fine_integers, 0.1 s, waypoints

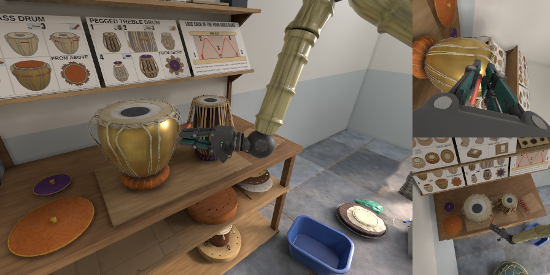R 782 -234 275, 97 25 0, 1 -2 100, 13. Base. Camera 471 278 581, 38 -80 -46, -90 -43 1
78191,-23448,27481,10949,13900,14045,1328,0,0,0

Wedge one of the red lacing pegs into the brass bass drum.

77916,-21554,27435,10844,13971,13929,33,-2,1,-7
